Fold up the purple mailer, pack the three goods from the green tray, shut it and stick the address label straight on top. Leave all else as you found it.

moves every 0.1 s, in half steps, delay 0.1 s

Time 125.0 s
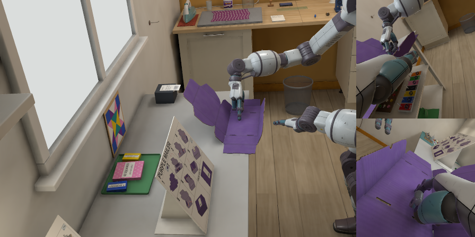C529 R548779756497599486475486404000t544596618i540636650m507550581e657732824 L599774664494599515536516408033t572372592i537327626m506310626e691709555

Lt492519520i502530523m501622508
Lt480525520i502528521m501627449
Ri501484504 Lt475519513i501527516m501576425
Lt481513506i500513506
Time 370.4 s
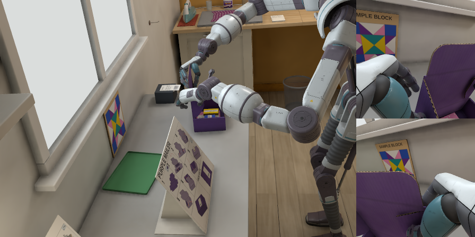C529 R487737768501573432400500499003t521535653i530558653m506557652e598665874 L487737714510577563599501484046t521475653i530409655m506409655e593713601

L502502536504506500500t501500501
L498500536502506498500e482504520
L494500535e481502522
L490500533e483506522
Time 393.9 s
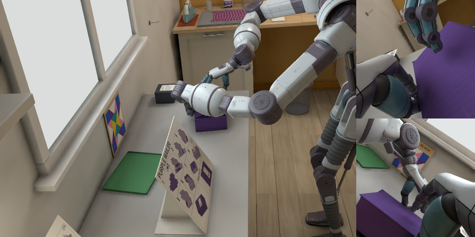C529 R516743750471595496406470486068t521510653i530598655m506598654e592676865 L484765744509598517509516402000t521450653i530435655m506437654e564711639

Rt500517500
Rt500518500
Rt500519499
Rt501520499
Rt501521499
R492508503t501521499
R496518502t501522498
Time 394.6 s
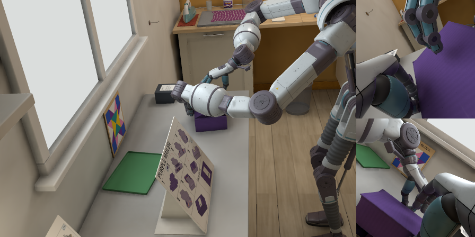C529 R516743750471596496405471486065t520512653i530598655m506598654e592676864 L484765744509598517510516402000t521450653i530435655m506437654e564711639

R496526500t501522498
R496528500t502522498e502514496
R494528501
R494528501t502522498
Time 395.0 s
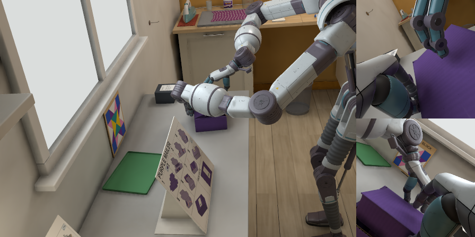C529 R518746750471596496405471486062t520515653i530598655m506598654e592678864 L484765744509598517510516402000t521450653i530435655m506437654e564711639

R494526501
R494524501
R494520501
Rt502521497
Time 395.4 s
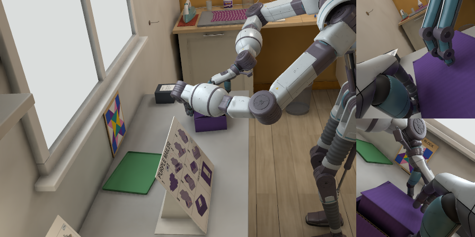C529 R519752750471596496405471486061t521517653i530598655m506598654e593681864 L484765744509598517510516402000t521451653i530436655m506437654e564711639

hold
hold
hold
R495498505500500498500
R503492510501500492500t502518498
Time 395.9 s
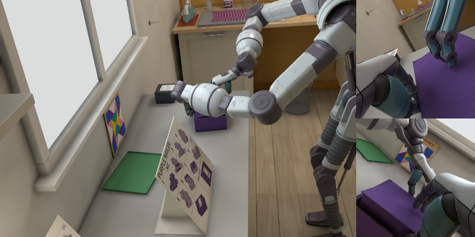C529 R520753750471596496406470486058t521519653i530598655m506598654e594682864 L483765744509598517510516402000t521451653i530436655m506437654e564711639

R509488511502500486500
R511492511504500481500t500512499e488468503
R507504507505500475500t499507499e479466492
R502518502504500467500t498504499e472470483
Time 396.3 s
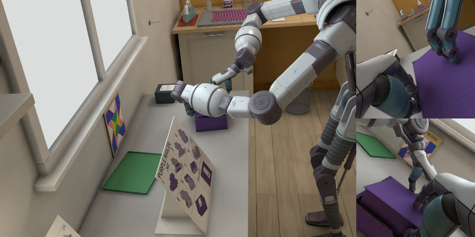C529 R522752752481598497403481485049t524529653i530598655m506599654e593677865 L484765744509598517509516402000t521451653i530436655m506437654e564712639

R498526498506500463500t498502499e467472476
R494526499506500463500t498500500e465476474
R494514499503500477500t499495501e476484481
Rt500490501
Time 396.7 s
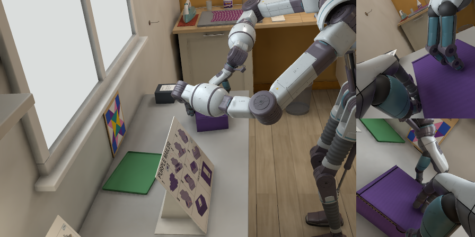C529 R523756752504600501401504485048t522530652i530598655m506598654e587671861 L484765745509598517509516402000t521451653i530436655m506437654e564711639

Rt500490500
Rt500493500
Rt500496500
Ri501500500
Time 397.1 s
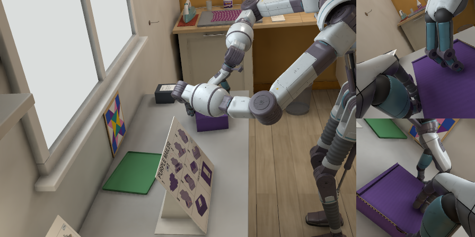C529 R523756752507600501401507485058t521519653i530598655m506598654e586670861 L485765745509598517509516402000t521451653i530436655m506437654e564712639

R502500500t500503500i500499500m500499500 L500496500
R502480500t500505500i500495500m500495500 L498476500
R502456500502500498500i500495500m500492500 L496452498
R500440500t500504500i500495500m500495500 L494438499
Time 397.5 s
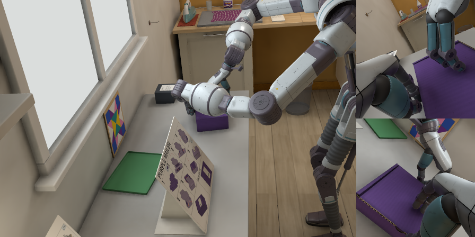C529 R523753752508600501401508485053t521521653i530595655m506596654e586670861 L484762745509598517509516402000t521451653i530436655m506437654e564711639

R498442504500500502500t500504500i500495500m500495500e501466510 L499444492500498500500e492474483
R484450532498500516500i500495500m500497500e528476535 L519454457498486500500
R464460567494500533500t500503500e560490559 L536458417497474504500
R454488588493498539500t500501500i500499500m500499500e581514569 L550462395499468506500
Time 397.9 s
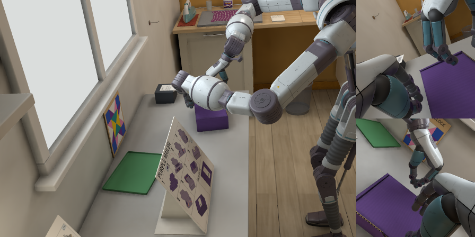C529 R520742757500600500401500485043t521525653i530589654m506589654e588663864 L486751738507598516516515402000t521451653i530436655m506437654e564706632

R447514597493498541500t500505500i500497500m500499500e586530564 L554460395499468506500
R442528602493498541500t500501500i500500501e587538554 L550460395497468504500
R440536604493498539500t500502500i500498500e584544546 L548466398497470504500
R440534604493498539500t500499500i500501500e581548537 L546464396498470504500
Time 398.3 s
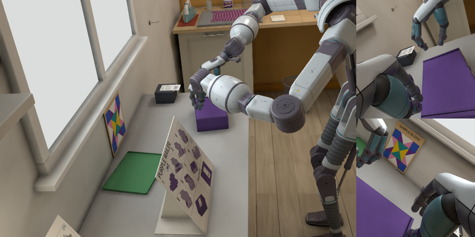C529 R508744777471596496406471485039t522528653i530587655m506588654e605668877 L496742716498599514538514408000t521451653i530436655m506437654e579701604

R440530604493500539500e576554527 L545468402498470504500
R440524604493500541500e573562517 L527476438498482502500
R442526602493498541500e565572508
R447528593494498537500e556576499 L498504502
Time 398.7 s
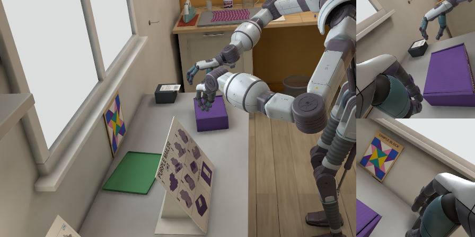C529 R494748798446584491417446486040t521528653i530588655m506588654e620678883 L504735699492599512552515416000t521451653i530436655m506437654e594692586

R452524582494498533500e549576490
R458520572494500531500e542578481
R469528558495500527500
R476538549495500525500e520574469
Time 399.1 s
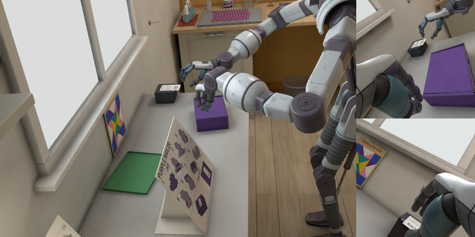C529 R484751813431571487430430487040t521528653i530588655m506588654e630692882 L503736700493599512552514416000t521451653i530436655m506437654e594692586

R475542545495500525500e504556469
R480538537496500521500
R490522517
hold
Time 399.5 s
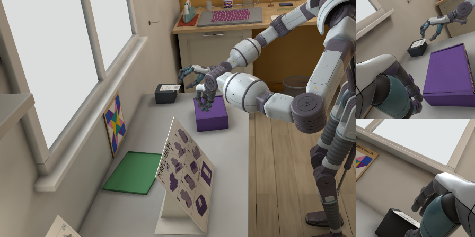C529 R478758823420558485443418489040t521528653i530588655m506588654e631703877 L503736700493599512552514416000t521451653i530436655m506437654e594692586

L502500498500498500500
hold
hold
R481508496
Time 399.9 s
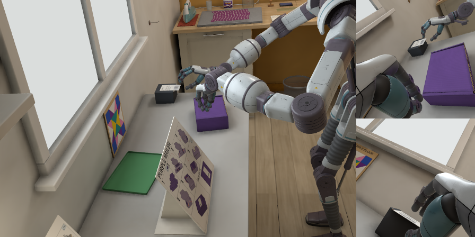C529 R478759823420558485443418489040t521528653i530588655m506588654e631704876 L503736699493599512552514416000t521451653i530436655m506437654e594692586

R465514492
R459514491
R465510492
R469504494
